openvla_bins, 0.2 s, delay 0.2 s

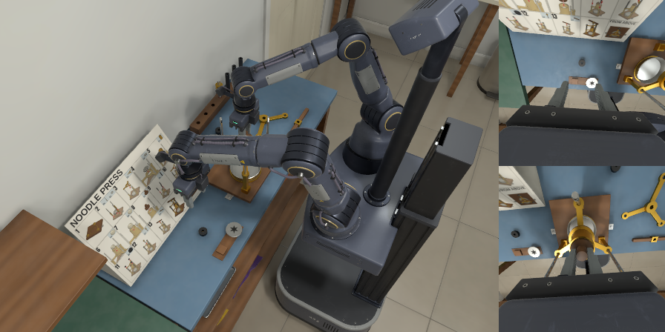R -14 -107 1381, 1 59 81, 48 -71 52, 20. L -156 88 1228, 1 59 81, 49 -71 51, 51. Base. Camera 2077, -1 -59 -81

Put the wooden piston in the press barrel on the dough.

127 131 132 128 128 128 1 128 128 128 128 128 128 119 128 128 128
